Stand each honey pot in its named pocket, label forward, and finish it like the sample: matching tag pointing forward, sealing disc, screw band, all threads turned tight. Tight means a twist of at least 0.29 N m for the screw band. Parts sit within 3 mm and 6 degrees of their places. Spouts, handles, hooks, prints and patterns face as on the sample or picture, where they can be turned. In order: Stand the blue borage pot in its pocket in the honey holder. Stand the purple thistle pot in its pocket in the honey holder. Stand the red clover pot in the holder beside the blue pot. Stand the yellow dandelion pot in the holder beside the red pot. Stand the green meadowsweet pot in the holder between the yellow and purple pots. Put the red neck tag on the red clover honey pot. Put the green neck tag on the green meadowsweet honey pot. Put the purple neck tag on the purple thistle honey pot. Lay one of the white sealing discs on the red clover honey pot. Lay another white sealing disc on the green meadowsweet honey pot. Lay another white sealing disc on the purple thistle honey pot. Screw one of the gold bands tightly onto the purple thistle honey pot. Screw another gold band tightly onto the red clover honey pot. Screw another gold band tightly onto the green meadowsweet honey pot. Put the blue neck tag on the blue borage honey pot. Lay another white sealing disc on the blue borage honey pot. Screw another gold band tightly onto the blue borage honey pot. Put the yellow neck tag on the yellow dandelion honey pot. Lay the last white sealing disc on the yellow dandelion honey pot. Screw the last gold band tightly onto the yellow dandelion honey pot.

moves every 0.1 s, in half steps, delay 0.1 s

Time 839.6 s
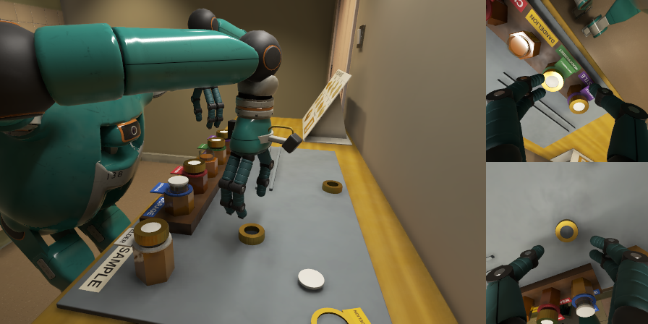C521 R501560360499600500452499412068t500457645i512542646m488542647e437505323 L471543444500600500443500583065t500542645i512460646m488460646e496499512

R500520500499484498500
R500506500
hold
R500500500500500500500
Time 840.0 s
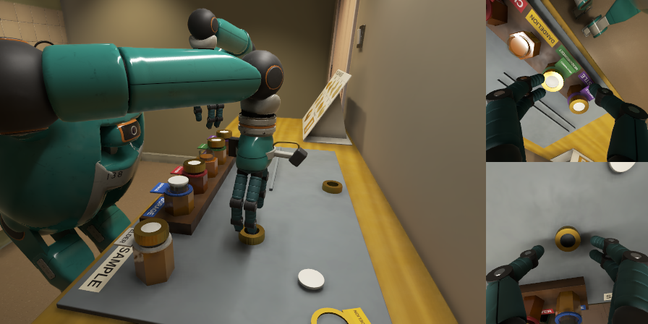C521 R502565360500600500468500405068t500457645i512542646m488542647e438508322 L470543444500600500444500583065t500542645i512460646m488460646e496499512

R500502500t500504500i500496500m500496500
R500512500t500505500i500495500m500495500
R500526500t500505500
R500534500t500505500i500495500m500495500
R502534499t500505500i500495500m500495500
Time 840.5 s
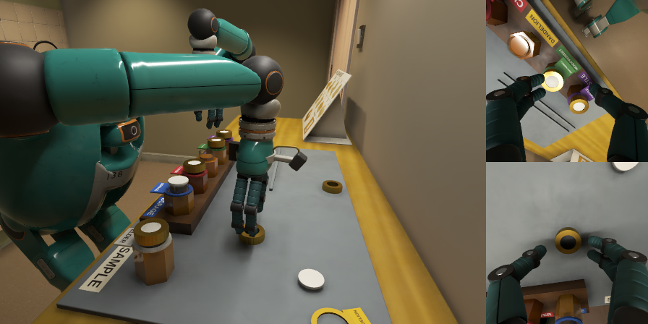C521 R502567360500600500468500405060t500461645i512538646m488538647e438509322 L470543444500600500443500583065t500542645i512460646m488460646e496499512

R502526499502500499500t500505500i500495500m500495500
R499516498t500505500i500495500m500495500
Rt500505500i500495500m500495500
R500502500t500505500i500495500m500495500
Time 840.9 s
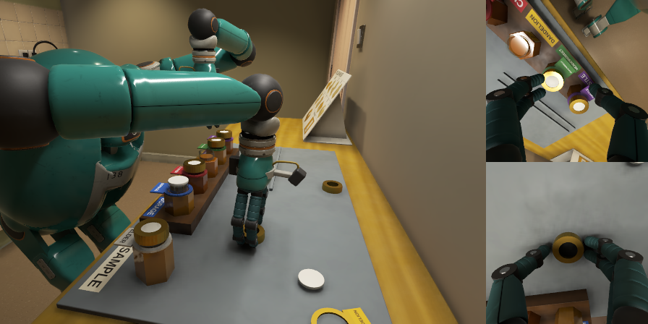C521 R502573360500600500468500405049t500466645i512533646m488533647e438512322 L471543444500600500443500583065t500542645i512460646m488460646e496499512

Rt500505500i500495500m500495500
Rt500500501i500495500m500499500
Rt500505499i500497499m500496499
Rt500518495i500488497m500487497
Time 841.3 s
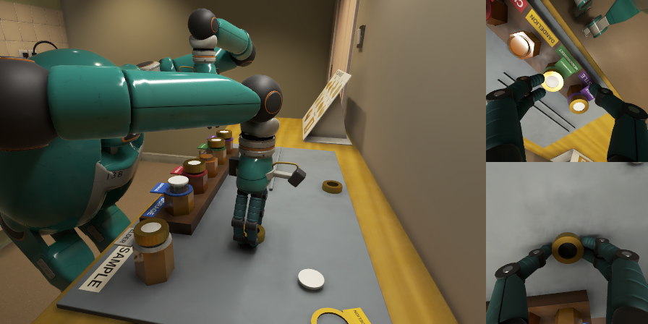C521 R502573360500600500468501405043t500469646i512529647m488530647e438512322 L471543444500600500443500582065t500542645i512460646m488460646e496499512

Rt500529488i500481494m500478493
R498498501t500531487i500477493m500476492
R498482501500494500500t500531487i500476492m500474491
R498464501500482500500i500475492
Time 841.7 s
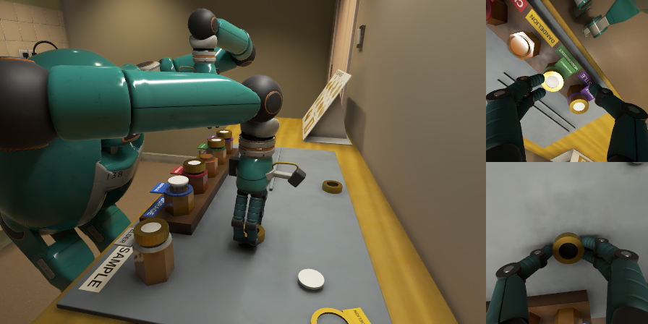C521 R502573360500600500468500405039t500473645i512528646m488529647e438512322 L471543444500600500443500582065t500542645i512460646m488460646e496499512

R490448503500456500500t500529488
R481438507500428500500
R470440510500414500500e484472495 Le500500500
R462448514500410500500e480476490
